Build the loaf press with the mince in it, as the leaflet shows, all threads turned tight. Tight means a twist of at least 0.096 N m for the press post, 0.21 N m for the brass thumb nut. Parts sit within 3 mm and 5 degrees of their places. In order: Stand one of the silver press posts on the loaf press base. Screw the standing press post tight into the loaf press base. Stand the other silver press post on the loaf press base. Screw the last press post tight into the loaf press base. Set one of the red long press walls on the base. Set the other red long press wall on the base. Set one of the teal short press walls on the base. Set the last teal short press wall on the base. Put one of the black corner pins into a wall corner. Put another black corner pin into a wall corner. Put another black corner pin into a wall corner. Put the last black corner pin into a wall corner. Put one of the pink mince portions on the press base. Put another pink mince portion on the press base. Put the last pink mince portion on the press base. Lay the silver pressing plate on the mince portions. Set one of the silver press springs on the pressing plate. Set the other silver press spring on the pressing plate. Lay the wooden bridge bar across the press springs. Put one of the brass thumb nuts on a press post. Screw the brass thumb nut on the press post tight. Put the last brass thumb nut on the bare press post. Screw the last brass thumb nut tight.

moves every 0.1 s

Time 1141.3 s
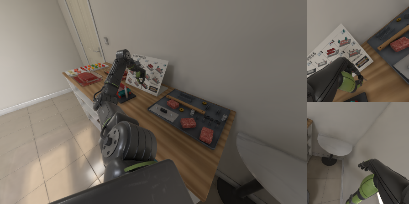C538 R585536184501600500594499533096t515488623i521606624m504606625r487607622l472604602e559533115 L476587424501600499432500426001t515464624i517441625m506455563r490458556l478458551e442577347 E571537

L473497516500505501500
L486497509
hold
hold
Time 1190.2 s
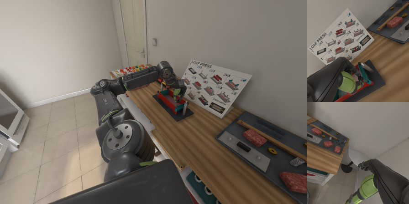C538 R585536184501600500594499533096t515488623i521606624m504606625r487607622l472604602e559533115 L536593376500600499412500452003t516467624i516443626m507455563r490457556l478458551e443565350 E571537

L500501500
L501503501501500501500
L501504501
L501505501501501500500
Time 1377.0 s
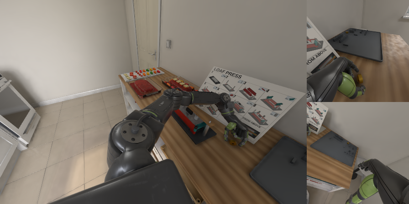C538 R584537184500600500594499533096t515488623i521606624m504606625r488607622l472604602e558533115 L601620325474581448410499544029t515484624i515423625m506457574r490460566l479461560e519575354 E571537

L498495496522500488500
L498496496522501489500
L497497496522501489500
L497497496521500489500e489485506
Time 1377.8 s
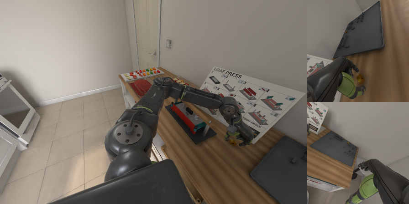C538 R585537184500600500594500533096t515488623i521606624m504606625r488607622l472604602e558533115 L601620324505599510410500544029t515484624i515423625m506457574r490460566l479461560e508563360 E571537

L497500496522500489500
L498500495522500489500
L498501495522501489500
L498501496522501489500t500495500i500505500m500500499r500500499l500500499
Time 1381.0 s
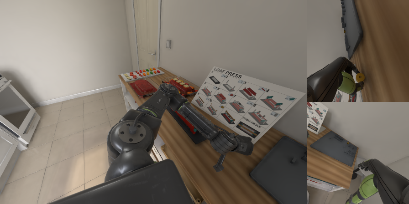C538 R585537184500600500594499533096t515488623i521606624m504606625r488607622l472604602e558533115 L600622324533564569410500543012t515472624i515433625m506456566r491460559l479460553e513571357 E571537

hold
L500494502493500503500m500499498r499499499l500499499
L501490503485500507500e492483505
L501490503481500509500
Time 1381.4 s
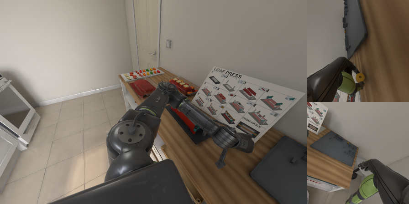C538 R585537184500600500594499533096t515488623i521606624m504606625r488607622l472604602e558533115 L600620324530573562410500544012t515472624i515433625m506456563r490459557l478459551e511568358 E571537

L500494503480500510500r500499499l500499500
L500496504479500510500
L501496505478499510500
L501496505478499510500
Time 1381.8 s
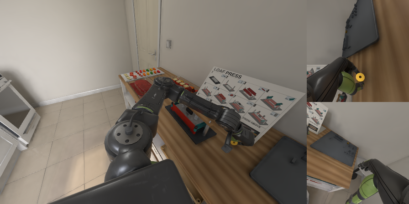C538 R585537184500600500594499533096t515488623i521606624m504606625r488607622l472604602e558533115 L600619325517592536410500543013t515472624i515433625m506455563r490458556l478458551e508563360 E571537

L501497504478500510500
L501498504478500511500
L501499504478499511500
L501500503478499511500
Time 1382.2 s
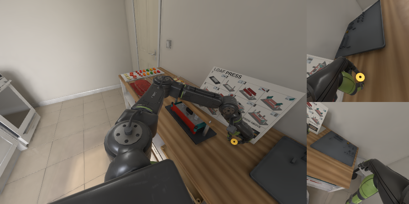C538 R585537184500600500594499533096t515488623i521606624m504606625r488607622l472604602e558533115 L601619325502600504410500543013t515472624i515433625m506455563r490458556l478458551e508563360 E571537

L500501503478500511500
L500501503479500510500
L500501503479500510500
L500501503478499511500
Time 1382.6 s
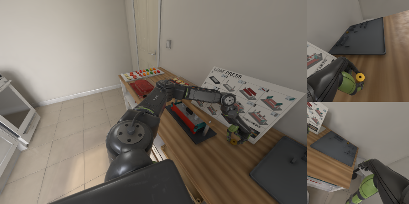C538 R585537184500600500594499533096t515488623i521606624m504606625r488607622l472604602e558533115 L601619325487595473410500544013t515472624i515433625m506455563r490458556l478458551e512567358 E571537

L500502503478499511500
L500504503479500510500
L500506502481500509500
L500504501489500506500
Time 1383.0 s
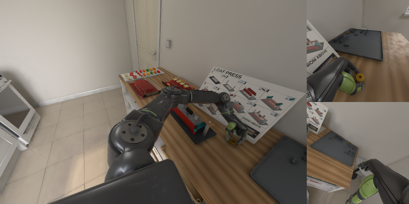C538 R585537184500600500594499533096t515488623i521606624m504606625r488607622l472604602e558533115 L601621326474579445410501543013t515472624i515433625m506455563r490458556l478458551e519574354 E571537

Lt500486496r500499499
hold
hold
hold
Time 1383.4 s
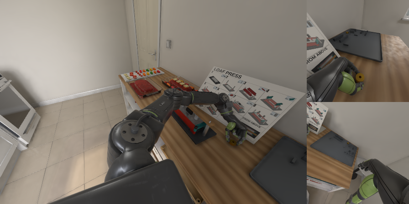C538 R584537184500600500594499533096t515488623i521606624m504606625r488607622l472604602e558533115 L601621326472577442410500544012t514472624i515433625m506455563r490457556l478458551e520575353 E571537

hold
L499500499
L499502499499500500500
L498503499
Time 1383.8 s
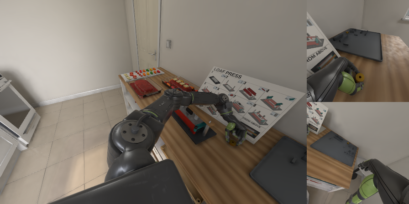C538 R585537184500600500594499533096t515488623i521606624m504606625r488607622l472604602e558533115 L601622326472576442410500544012t514472624i515433625m506455563r490457556l478458551e520576353 E571537

L499502499
L499502500
L499502500
L499499500
hold
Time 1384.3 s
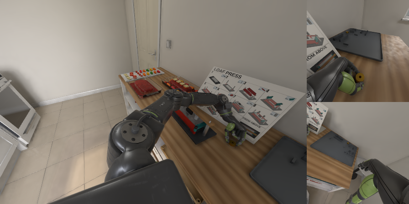C538 R585537184501600500594499533096t515488623i521606624m504606625r488607622l472604602e558533115 L601622326472576442410500544012t514472624i515433625m506455563r490457556l478458551e521576353 E571537

hold
L499499499
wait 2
Lt501490498i502511498
Lt501497499i501504499
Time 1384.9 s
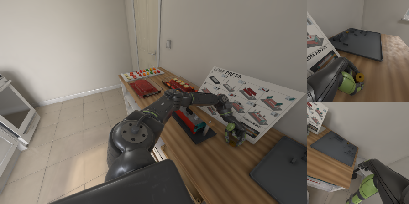C538 R585537184500600500594499533096t515488623i521606624m504606625r488607622l472604602e558533115 L601622325472576442410500544013t514472624i515433625m506455563r490457556l478458551e521576353 E571537

Lt500501500i500499500
L499499500t500503500i500497500
Lt500504500i500495500
Lt500519500i500482500m500501505r500502504l501502503
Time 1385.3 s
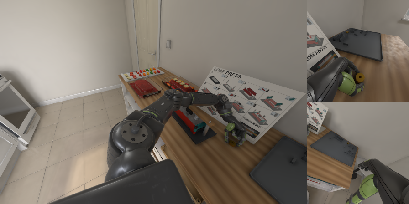C538 R585537184500600500594499533096t515488623i521606624m504606625r488607622l472604602e558533115 L601622326472576442410500544019t514476624i515428625m506455563r490457556l478458551e521576353 E571537

Li500486500m500502507r500501504l500501503
Lt501512500m500502507r500502507l500502505
Lm500500506l500501503
Lm500499504r500500504
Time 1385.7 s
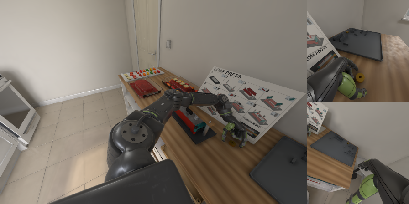C538 R585537184500600500594499533096t515488623i521606624m504606625r488607622l472604602e558533115 L601622326472576442410500544040t515491625i515416625m506457572r490460563l478460556e521576353 E571537

Lm500499503r500500502l501500502
Lr500500502
L499498500r500500502
L499492500502497499500l500500502
L499487499505494498500r500500501
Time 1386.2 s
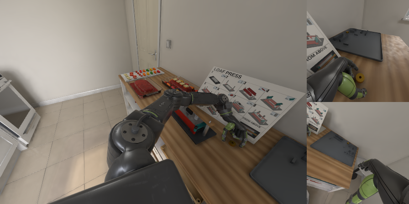C538 R585537184500600500594500533096t515488623i521606624m504606625r488607622l472604602e558533115 L601621326473577442409500542040t515491625i515416625m506457574r490459566l479460558e519576353 E571537

L497487499510488496500
L496490498515481495500
L496491497517478495500
L497491496517478496500
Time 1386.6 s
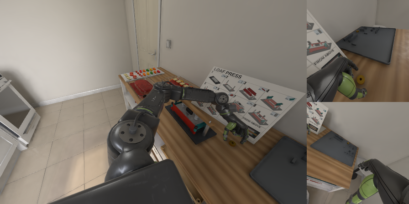C538 R584537184500600500594499533096t515488623i521606624m504606625r488607622l472604602e558533115 L600618325491589455402499518040t515491625i515416625m506457574r490460566l479460559e507568359 E571537

L498492495517478498500
L499493494518478499500
L500494495518478501500
L500494496518478502500
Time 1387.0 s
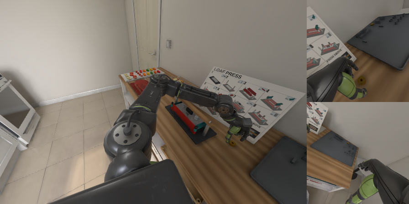C538 R585537184500600500594499533096t515488623i521606624m504606625r488607622l472604602e558533115 L600616324502598478401499486040t515491625i515416625m506457574r490460566l479460559e504560361 E571537

L501494498517478504500e524489493
L501495498515480504500e529490490
L501496499510487503500e521493492
L500499500504495501500
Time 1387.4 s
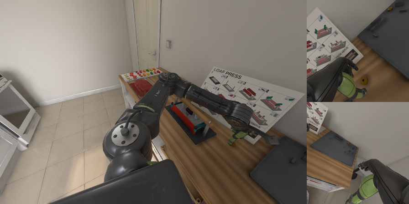C538 R585537184500600500594500533096t515488623i521606624m504606625r488607622l472604602e558533115 L600615324500600500409500459040t515491625i515416625m506457574r490460566l479460559e514557358 E571537

L499499501
hold
hold
hold
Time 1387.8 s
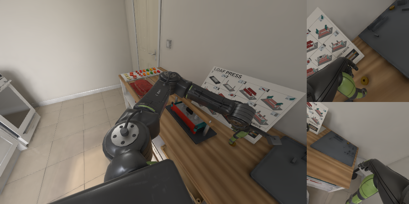C538 R585536184501600500594499533096t515488623i521606624m504606625r488607622l472604602e558533115 L601614325500600500409500459040t515491625i515416625m506457574r490460566l479460559e514556357 E571537

Li500499500m500500501
Lt500505500i502493501m499499512
Lt500512500i505489501m498490532
Lt500518499i507483499m499462546
Lt500516498i506488499m501441537
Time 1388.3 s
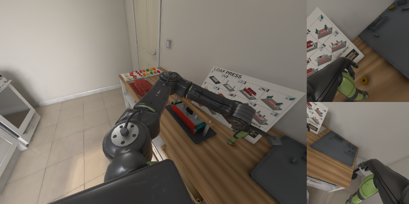C538 R585537184500600500594499533096t515488623i521606624m504606625r488607622l472604602e558533115 L601614325500600500409500459063t515503625i520404626m505446608r490460566l479460559e514556357 E571537

Li504492499m502455518
Li502496499m502472503
Lm500489500
hold
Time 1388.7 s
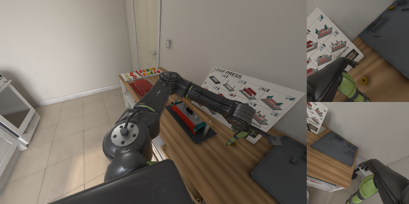C538 R585537184500600500594499533096t515488623i521606624m504606625r488607622l472604602e558533115 L601614325500600500409500459096t515512623i523396625m507398626r490460566l479460559e514556357 E571537

Li500497499
hold
hold
hold
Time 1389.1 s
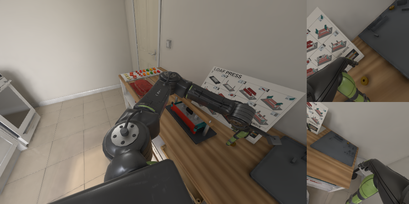C538 R585537184500600500594499533096t515488623i521606624m504606625r488607622l472604602e558533115 L601614325500600500409500459096t515512623i523396625m506394626r490460566l479460559e514556357 E571537

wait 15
L498499500t500494502i500503501m500503500
Lt500483502i500512501m500512500
L498500500t500484501
L497501500i500509499m500511499
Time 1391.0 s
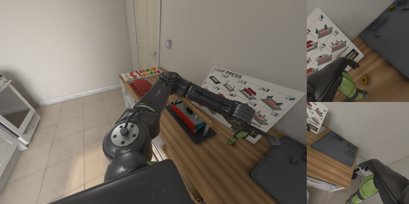C538 R585537184500600500594499533096t515488623i521606624m504606625r488607622l472604602e558533115 L600615325500600500409500459075t515496625i523408626m506405626r490460566l479460559e514556358 E571537

L497502500t500492499i500508499m500511499
L498502500t500487500i500510500m500512500
L498502500t500488500i500512500m500512500
L498503500t500495500i500511500m500511500
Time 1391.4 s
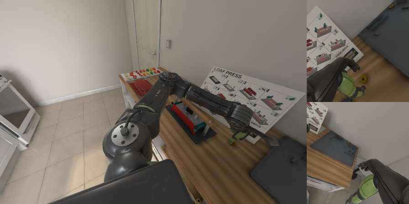C538 R585537184500600500594499533096t515488623i521606624m504606625r488607622l472604602e558533115 L600616325500600500409500459049t515484624i523420626m506419625r490460566l479460559e514557358 E571537

L498503500t500498500i500504500m500505500
L499503500t500501500m501500500
L499503500t500495500i500502500m500501500r500500499l500500499
L499503500t500498500i500502500m500502500r500501500l500501500
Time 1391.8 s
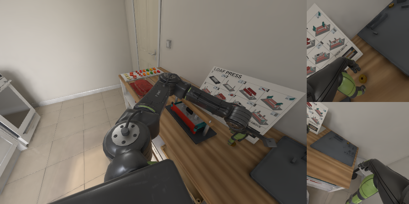C538 R585537184500600500594499533096t515488623i521606624m504606625r488607622l472604602e558533115 L600618325500600500409500459044t515482624i523424626m506423625r490460566l478460559e514558358 E571537

L499503500t500497500i500503500m500503500r500500499
L499504500t499500500i500501500m500501500r500500501
L499504500
L499503500t500501500
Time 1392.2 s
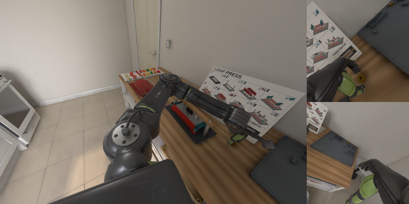C538 R585537184500600500594499533096t515488623i521606624m504606625r488607622l472604602e558533115 L600620325500600500409500459041t515481624i523425626m506425625r490460566l478461559e514559358 E571537

L499502500
L499502500
L499502500
L499502500
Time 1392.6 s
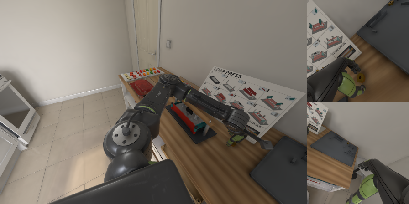C538 R585537184500600500594499533096t515488623i521606624m504606625r488607622l472604602e558533115 L600621325500600500409500459042t515482624i523425626m506425625r490460566l478461559e514559358 E571537

L499502500
hold
L499500500
Lt500495500i500506500m500505500
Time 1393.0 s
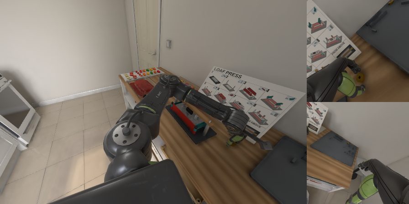C538 R585537184500600500594499533096t515488623i521606624m504606625r488607622l472604602e558533115 L600622325500600500409500459042t515482624i523425626m506425625r490460566l478461559e514560358 E571537

hold
L499500500t500495500i500506500m500505500
Lt500495500i500506500m500505500
Lt500496500i500506500m500505500
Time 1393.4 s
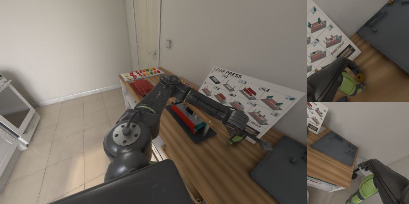C538 R585537184500600500594499533096t515488623i521606624m504606625r488607622l472604602e558533115 L600622325500600500409500459028t515476625i523433626m506432625r490460566l478461559e514560358 E571537

Lt500496500i500506500m500505500
Lt500500499i500501500m500505500
Lm500505500
Li500500499m500505500
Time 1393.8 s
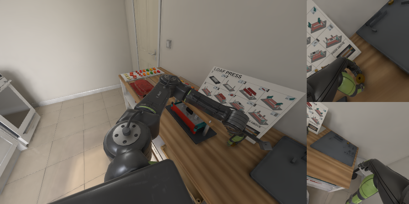C538 R585537184500600500594499533096t515488623i521606624m504606625r488607622l472604602e558533115 L600622325500600500409500459026t515477624i523435626m506437626r490460566l478461559e514560358 E571537

Lt500495499i500505499m500501499r500500499
Lt501489499i500506499m500501499r500500497l501499498
Lt500491499
Lt501491499m500502499r500500497l501499497
